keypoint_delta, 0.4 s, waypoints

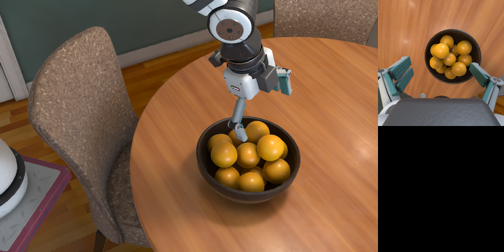R 144 549 574, 32 94 10, -62 29 -73, 120. Camera 775, 0 71 70, 100 0 0

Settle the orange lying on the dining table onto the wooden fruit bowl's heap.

R494473498499501500498499500
